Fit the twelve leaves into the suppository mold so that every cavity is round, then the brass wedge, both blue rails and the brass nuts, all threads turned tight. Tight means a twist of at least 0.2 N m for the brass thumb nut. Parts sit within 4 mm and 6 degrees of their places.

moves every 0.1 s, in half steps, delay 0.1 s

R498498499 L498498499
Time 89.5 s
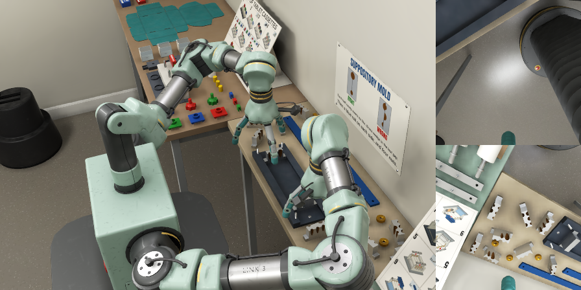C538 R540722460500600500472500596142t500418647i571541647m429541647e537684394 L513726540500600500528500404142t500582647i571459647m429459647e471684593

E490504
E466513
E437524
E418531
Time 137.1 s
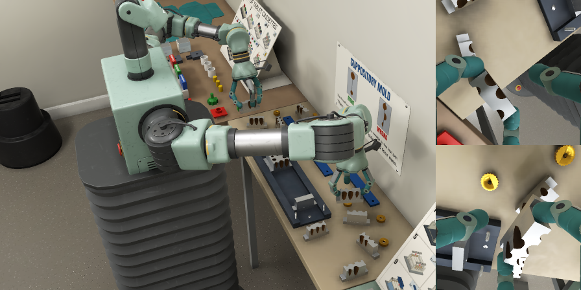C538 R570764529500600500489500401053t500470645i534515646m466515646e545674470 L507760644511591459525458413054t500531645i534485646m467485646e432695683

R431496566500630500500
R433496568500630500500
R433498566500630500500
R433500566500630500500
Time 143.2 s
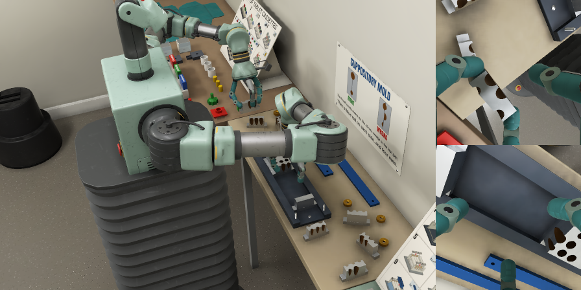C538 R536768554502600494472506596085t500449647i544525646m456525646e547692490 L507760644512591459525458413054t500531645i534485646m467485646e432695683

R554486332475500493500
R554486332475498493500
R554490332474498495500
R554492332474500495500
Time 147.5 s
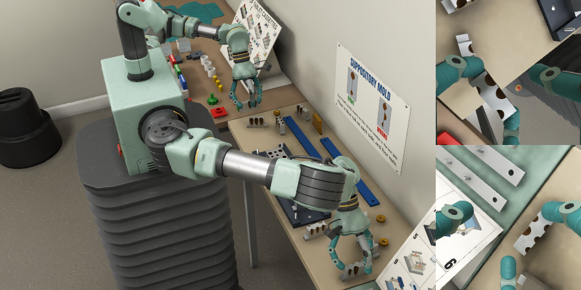C538 R566774467515587453474550583075t500454646i539522646m461522646e534681442 L507760644512591459525458413054t500531645i534485646m467485646e432695683

R496526499
Rt500502500i499500500m501500500
Rt500499499i496500499m503500499
Rt500501499i492497498m508498498
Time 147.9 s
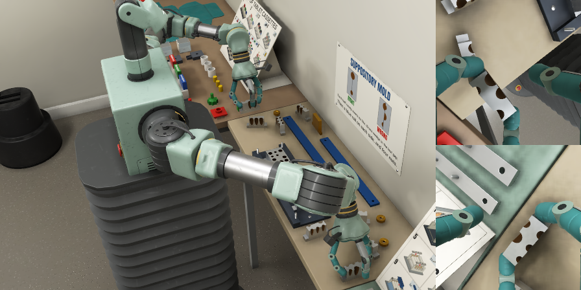C538 R566779467515587453474549583060t500464647i534518647m466518647e535685443 L507760644512591459525458413054t500531645i534485646m467485646e432695683

R498500499t500506498i488494497m512495497
Ri489495497m512495497
R498496499t500504499
R498484499
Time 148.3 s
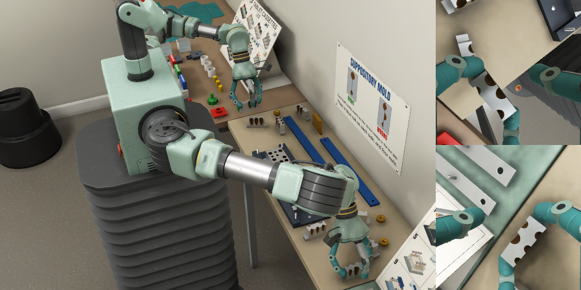C538 R566780467515587453474549583056t500467645i534516646m466516646e535685443 L507760643512591459525458413054t500531645i534485646m467485646e432695683

R498470499e501478502 Le504502499
R498450499
R498434501500498500500
R494422515500486500500
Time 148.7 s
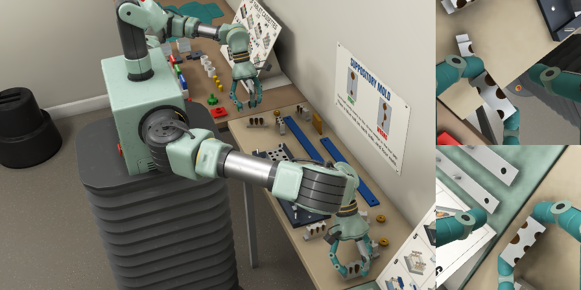C538 R566777467515587453474549583055t500468645i533515646m466516646e535683443 L507760643512591459525458413054t500531645i534485646m467485646e432695683

R486420534500472500500
R481436565500446500500
R478456593500424500500
R481472624500402500500e526468555
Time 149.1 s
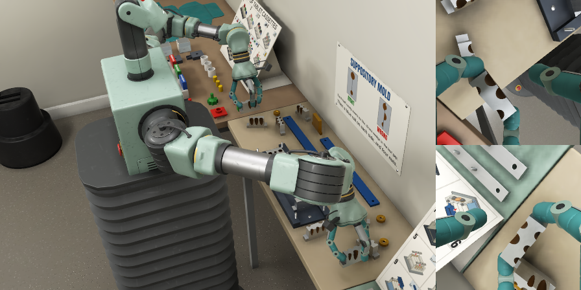C538 R565766471520587455465549579055t500468645i533515646m466516646e534675442 L507760643512591459525458413054t500531645i534485646m467485646e432695683

R486480644500388500500e530472569
R499484658501380498500e531474573
R507488664501376498500
R519490668500374500500
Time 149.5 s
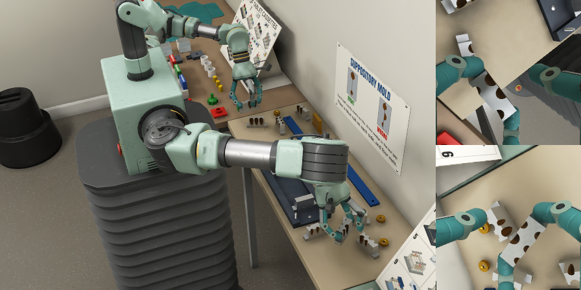C538 R564762495543587475425550543055t500468645i533515646m466516646e539670453 L507760644512591459525458413054t500531645i534485646m467485646e432695683

R521490668500372500500e517512542
R488492659502372501500e510530522
R446494647502372499500e507536504
R410496634502372499500e506542502
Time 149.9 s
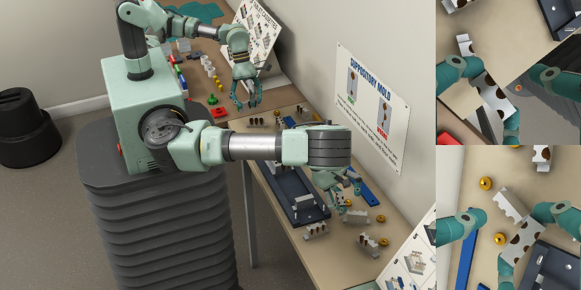C538 R567761518549587502413549494055t500468645i533515646m466516646e541670459 L507760644511591459525458413054t500531645i534485646m467485646e432695683

R389498628502372499500e508540509
R385500627502372499500e510538522
R387502628502372501500e515530544
R396504632502372501500e520514570
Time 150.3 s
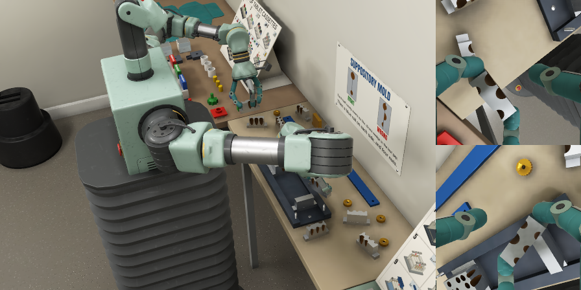C538 R552761540537587533436550442055t500468645i533515646m466516646e542676460 L507760644512591459525458413054t500531645i534485646m467485646e432695683

R406504633504374501500e522484600
R420504629504384501500e519466622
R433506618504394501500e514462633
R449504598502414501500e508474619
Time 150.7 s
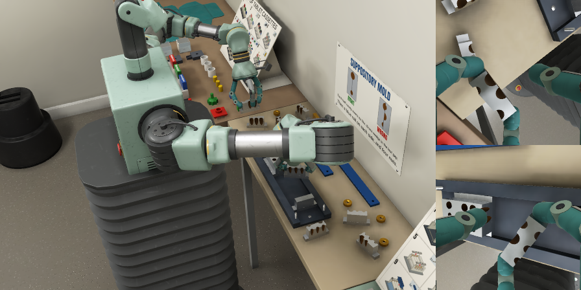C538 R536763561509587548485549414055t500468645i533515646m466516646e545676473 L507760644512591459525458413054t500531645i534485646m467485646e432695683

R465502579502432501500e504492588
R478500550502456499500e502504559
R486498527e501508534
Re501504513
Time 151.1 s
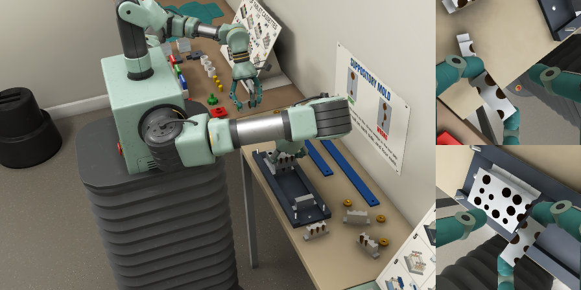C538 R529764575488587548522550416055t500468645i533515646m466516646e546673489 L507760644511591459525458413054t500531645i534485646m467485646e432695683

R496498501502496501500
hold
hold
hold
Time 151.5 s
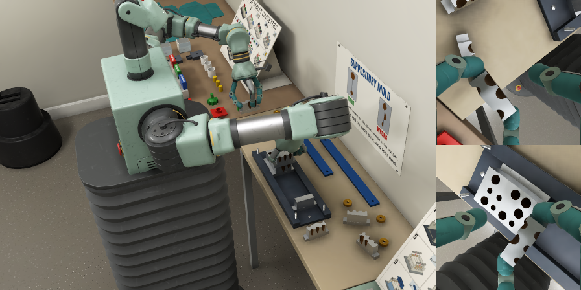C538 R529764576486586548524550417055t500468645i533515646m466516646e547674490 L507760644512591459525458413054t500531645i534485646m467485646e432695683

hold
hold
hold
R497496495
R495496495
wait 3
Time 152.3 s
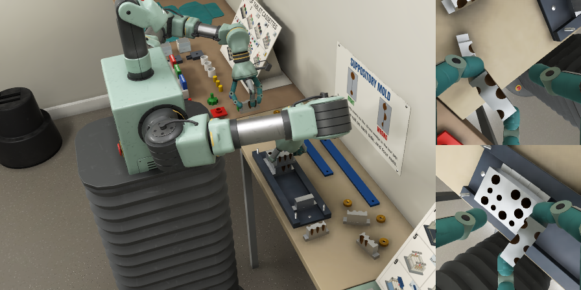C538 R529764576486586548524550417055t500468645i533515646m466516646e547673489 L507760644512591459525458413054t500531645i534485646m467485646e432695683

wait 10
R499510496494502498500
R499526496488502497500
R499540496488502497500
R497546497
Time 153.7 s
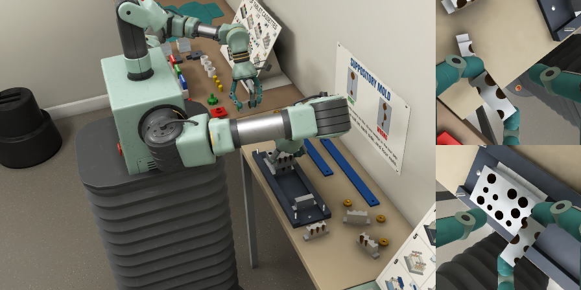C538 R529767575487588545524547415055t500468645i533515646m466516646e547674492 L507760644512591459525458413054t500531645i534485646m467485646e432695683

R497546497
R499542496e501528519
R497536497e501528513
R496528499e500520515
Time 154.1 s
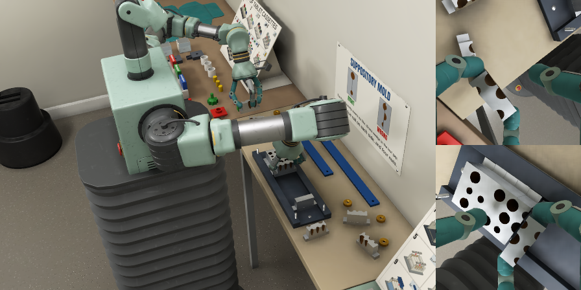C538 R529774575488589544524545414055t500468645i533515646m466516646e547679494 L507760644512591459525458413054t500531645i534485646m467485646e432695683

R496522501e500520515
R495512503e499512510
R496504505e500510508
R495504503e499506510
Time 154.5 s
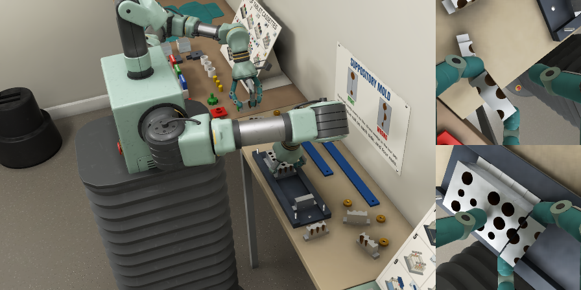C538 R529777576488589544524545414055t500468645i533515646m466516646e547681496 L507760644512591459525458413054t500531645i534485646m467485646e432695683

Rt500496501i494500499m506500499e501508504
R496498499t500489501i502505500m498505500
Rt500485502i507508501m493508501
Rt500487501i508508500m492508500
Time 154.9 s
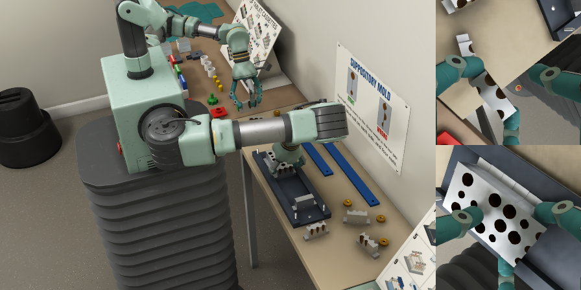C538 R528777577488589544524545414065t500459646i536519646m464519646e547682496 L507760644512591459525458413054t500531645i534485646m467485646e432694683

R499498496i508507501
R499494496t500498500i503503500m497502500
R499482496t500497500i503502500m497502500
R498470493
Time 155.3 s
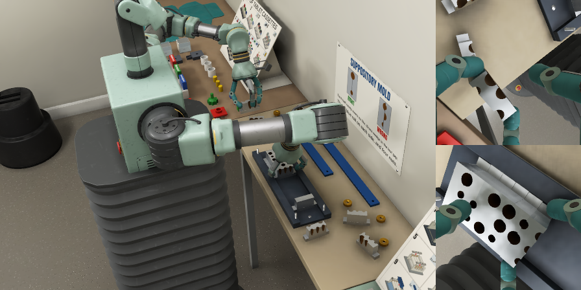C538 R529777576488589544524545414081t500452646i542525647m458524646e547682496 L507760644511591459525458413054t500531645i534485646m467485646e432694683

R501452482
R507442462498498499500i501500500m499500500
R519446433e498464427
R531458405498496499500e495476401
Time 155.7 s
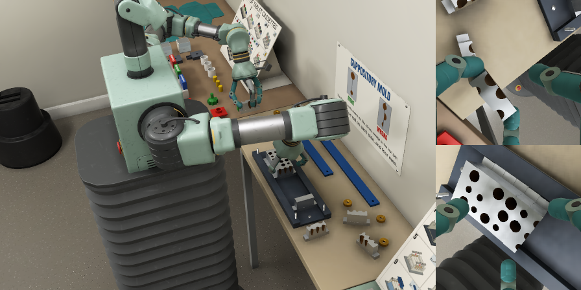C538 R530770572488589543525545414085t500450646i544525647m456525646e547675491 L507760644512591459525458413054t500531645i534485646m467485646e432694683

R543472377498496499500e489498362
R552480361498494499500e481506349
R561486351498494499500e472508351
R568494349498494499500e465506361
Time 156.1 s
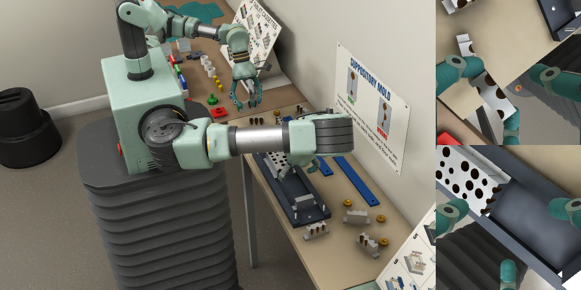C538 R538767553487590542527544414085t500450646i544525647m456525646e545675469 L507760644512591459525458413054t500531645i534485646m467485646e432695683

R578496352498494499500
R575496353498494499500
R537498348498494499500e442524369
R491498348498494499500e429530363
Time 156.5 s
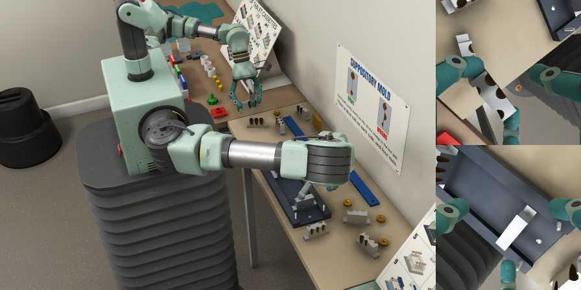C538 R549766531486590541529543415085t500450646i544525647m456525646e538676449 L507760644512591459525458413054t500531645i534485646m467485646e432695683

R465500367e427532375
R463500398498496499500e440524410
R474500437
R487500467
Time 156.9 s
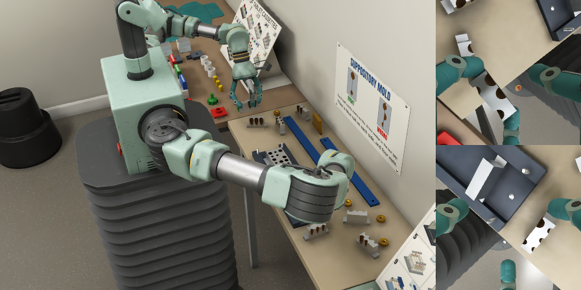C538 R545766514486590540531543415085t500450646i544525647m456525646e529680434 L507760643512591459525458413054t500531645i534485646m467485646e432695683

hold
hold
hold
hold
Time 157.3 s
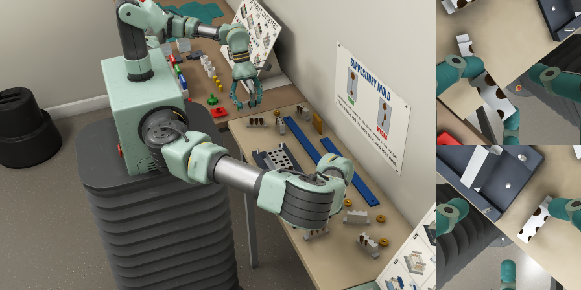C538 R544766512485591540531542415085t500450646i544525647m456525646e526681431 L507760644511591459525458413054t500531645i534485646m467485646e432696683

hold
hold
hold
hold
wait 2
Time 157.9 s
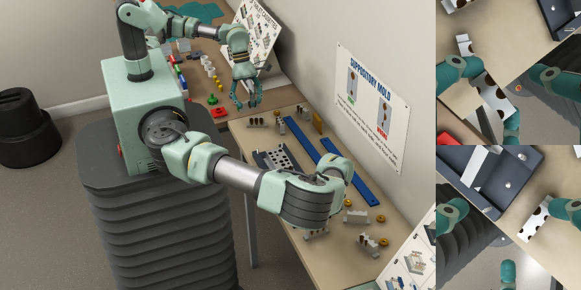C538 R544766511485591540531542415085t500450646i544525647m456525646e526680431 L507760643512591459525458413054t500531645i534485646m467485646e432696683

hold
R496498499
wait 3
R498510501t500502500i498499500m503499500
R499524504t500506500i493496500m507496500
R499544504t500502500i498499500m502499500
R498556501t500506499i493496499m507496499
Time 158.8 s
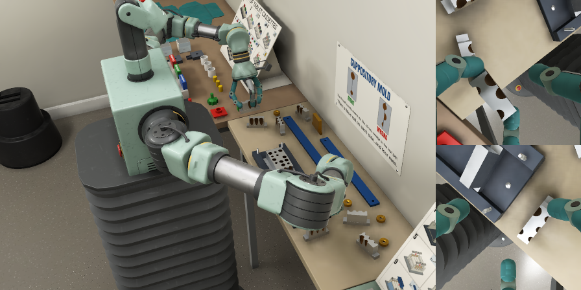C538 R544768512485591540531542415081t500452647i542524647m458524646e527681431 L507760643512591459525458413054t500531645i534485646m467485646e432696683

R498560501t500499500i501500500m499501500
R498554499t500504500i497498500m503498500
R498540499t500511501i491495501m509495501
R499526498i490494500
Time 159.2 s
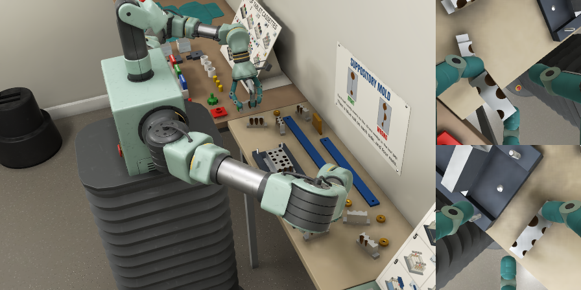C538 R544777512485591540531542415072t500456646i538522646m462522646e529687434 L507760643512591459525458413054t500531645i534485646m467485646e432696683

Rt500504500i497498500m503498500
Rt500500499i496498499m504499499
R499502498t500502498i491497497m509497497
Rt500507497i487494496m513494496
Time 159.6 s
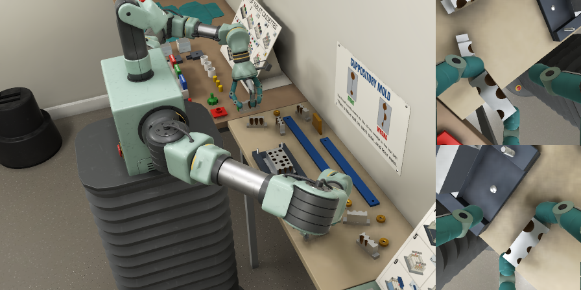C538 R544780512486591540531542415061t500463647i535518647m466518647e529688434 L507760643512591459525458413054t500531645i534485646m467485646e432696683

hold
R499496498t500504499i488496497
R499484498t500501500
R499470498
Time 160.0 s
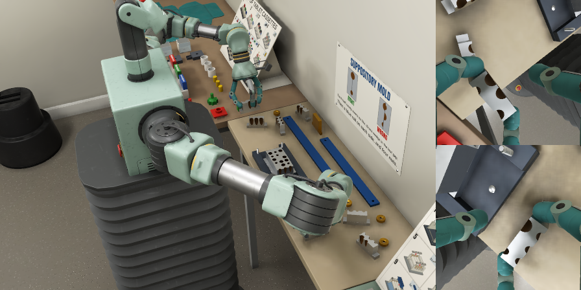C538 R544780512485591540531542415053t500470644i534515646m467515646e529688434 L507760643512591459525458413054t500531645i534485646m467485646e432696683

R498450499
R498432499500502500500
R496422507500514500500e491460489
R494420515500528500500
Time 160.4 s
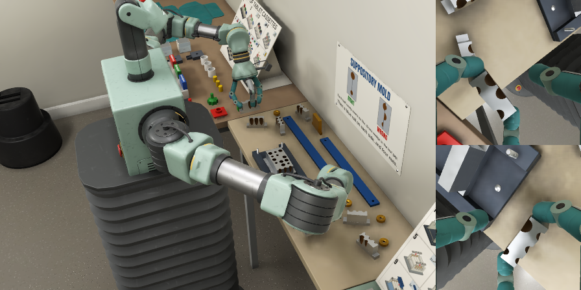C538 R544773512486591540531542415053t500470644i534515646m467515646e527684432 L507760643512591459525458413054t500531645i534485646m467485646e432696683

R490438526500550500500e491484489
R490458537500566500500e496510493
R491476545500580500500
R493486552500588500500
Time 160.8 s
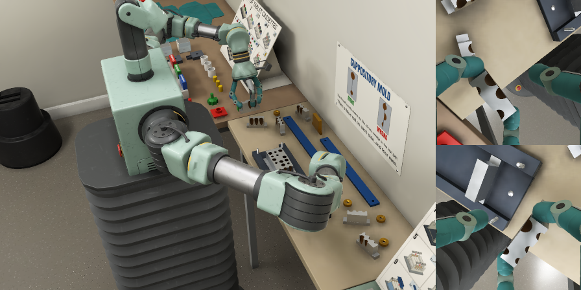C538 R544765515494591541513542410053t500470644i534515646m467515646e526681430 L507760644512591459525458413054t500531645i534485646m467485646e432695683

R495488555500592500500
R497488562502600499500
R501488569502608499500
R507488577503618497500
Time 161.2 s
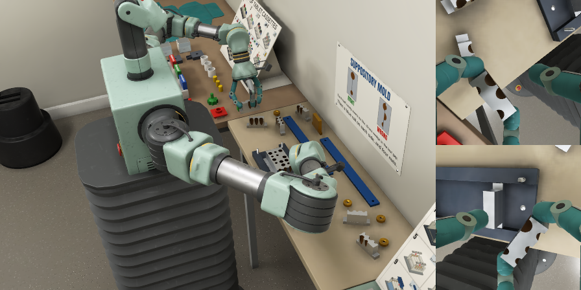C538 R543764523513591538472540413053t500470644i534515646m467515646e529686434 L507760643511591459525458413054t500531645i534485646m467485646e432695683

R512490582503626497500e578534651
R501490584503630497500e576530680
R479492579502632499500e569508705
R460494574502634499500e554482726
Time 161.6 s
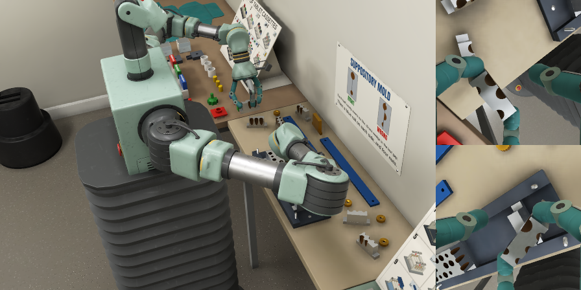C538 R545763534534591524426541446053t500470644i534515646m467515646e540692454 L507760643511591459525458413054t500531645i534485646m467485646e432695683

R451498569501634498500e535462735
R454500568499634498500e515452725
R460500568499632498500e496458705 Le504502499
R466502567499632498500e483482670
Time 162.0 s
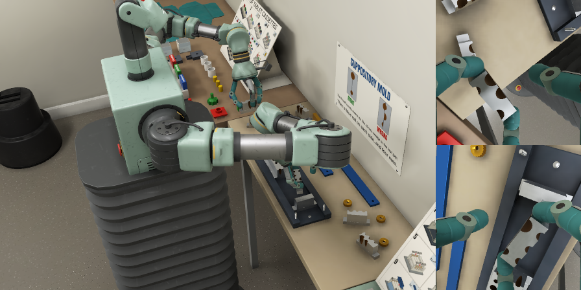C538 R540763545541591497409541506053t500470644i534515646m467515646e547688488 L507760644511591459525458413054t500531645i534485646m467485646e432695683

R470502568499632498500e475516640
R475506568501628498500e473538611
R478506564500620500500e472548590
R482506555500600500500e475548568
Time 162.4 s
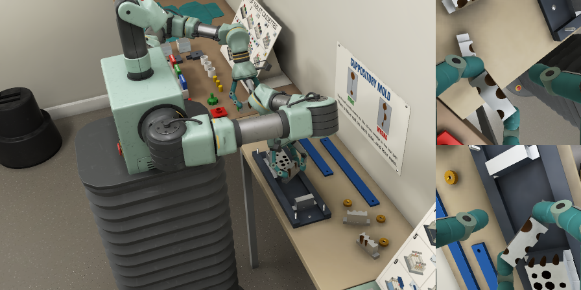C538 R535764557528590468440543567053t500470644i534515646m467515646e543690515 L507760644512591459525458413054t500531645i534485646m467485646e432695683

R486504542500578500500e480538548
R490502526500552500500
R494500513501530498500
hold
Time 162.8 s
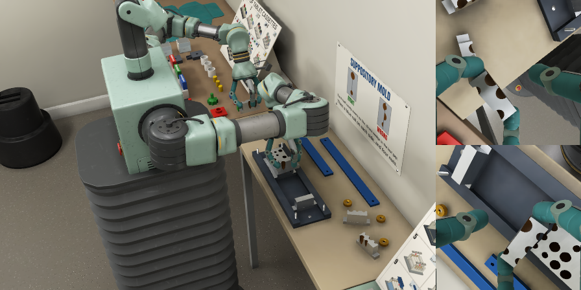C538 R533765563513590459472543586053t500470644i534515646m467515646e541694521 L507760644512591459525458413054t500531645i534485646m467485646e432695683

hold
hold
R499498498502500501500
hold
hold
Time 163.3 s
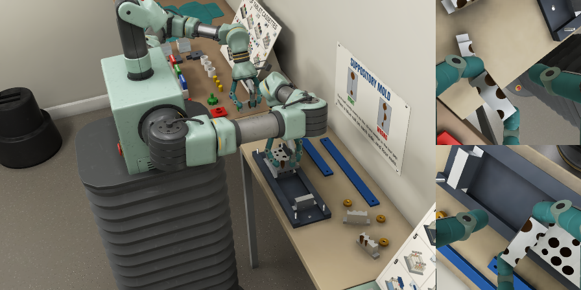C538 R532765564512590459475543587053t500470644i534515646m467515646e540695521 L507760644512591459525458413054t500531645i534485646m467485646e432695683

hold
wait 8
R498506499498500499500
R496516501496498499500
R496530501
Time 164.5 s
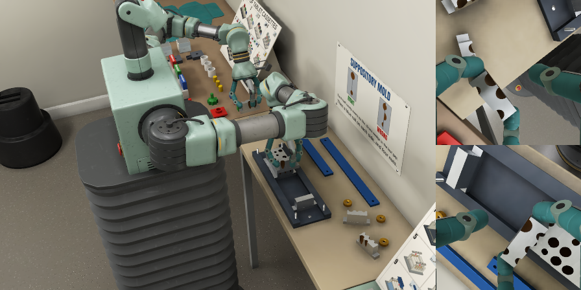C538 R532765564512591459475543587053t500470644i534515646m467515646e541695521 L507760644512591459525458413054t500531645i534485646m467485646e432695683

R496540499
R499544498
R499542498
R499536498
